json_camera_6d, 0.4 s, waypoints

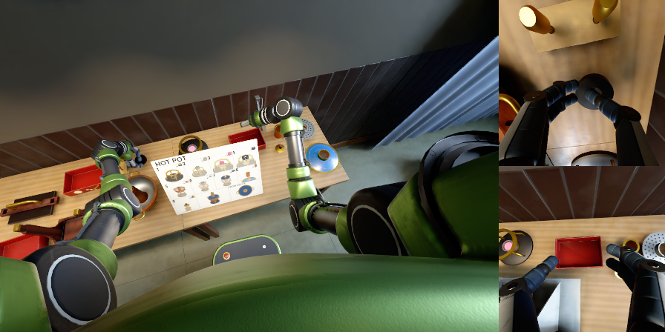R 20 -194 836, -19 -12 97, 94 -30 15, 71, tips 0 -45 145, 12 44 146, -12 44 146. L -573 -21 986, 0 45 90, -2 -90 45, 8, tips 0 13 145, 12 -13 147, -12 -13 147. Base. Camera 907, 0 -44 -90
{"right": {"position": [0.020, -0.194, 0.836], "rotation": [-0.276, -0.946, -0.170, 0.942, -0.301, 0.146], "gripper": 0.071, "thumb": [0.000, -0.045, 0.145], "index": [0.012, 0.044, 0.146], "middle": [-0.012, 0.044, 0.146]}, "left": {"position": [-0.573, -0.021, 0.986], "rotation": [-1.000, 0.015, -0.006, -0.016, -0.895, 0.445], "gripper": 0.008, "thumb": [0.000, 0.013, 0.145], "index": [0.012, -0.013, 0.147], "middle": [-0.012, -0.013, 0.147]}, "base": [0.000, 0.000, 0.000]}

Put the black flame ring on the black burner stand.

{"right": {"position": [0.021, -0.194, 0.836], "rotation": [-0.276, -0.946, -0.171, 0.942, -0.302, 0.145], "gripper": 0.072, "thumb": [0.000, -0.045, 0.145], "index": [0.012, 0.044, 0.146], "middle": [-0.012, 0.044, 0.146]}, "left": {"position": [-0.453, -0.100, 0.923], "rotation": [-0.910, -0.385, 0.155, 0.403, -0.731, 0.550], "gripper": 0.000, "thumb": [0.000, 0.004, 0.142], "index": [0.012, -0.004, 0.144], "middle": [-0.012, -0.004, 0.144]}, "base": [0.000, 0.000, 0.000]}
